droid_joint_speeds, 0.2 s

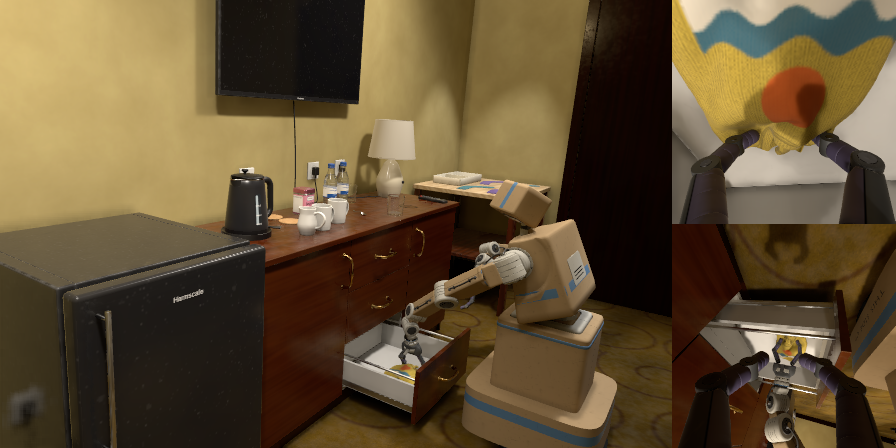R joints 72 51 -58 121 -62 -20 -35, 447 -166 364, 26 51 -82, -97 14 -22, 33, tips 0 -25 146, 0 25 147. L joints 83 -3 -128 24 -30 26 -40, 515 115 125, 1 -31 -95, 100 1 1, 56, tips 0 37 146, 0 -36 147. Torso joints 10. Base. Camera -396 2066 1232, 56 -80 -22, -81 -58 5

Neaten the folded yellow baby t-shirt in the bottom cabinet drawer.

[0.00, 0.00, 0.00, 0.00, 0.00, 0.00, 0.00, 0.74, 0.000, 0.000, 0.000, 0.000, 0.000, 0.000, -0.04, -0.07, -0.09, -0.16, 0.04, 0.11, 0.04, 0.34, 0.000, 0.020, 0.000, 0.000, -0.020, 0.000, 0.000, 0.000, 0.000, 0.00]
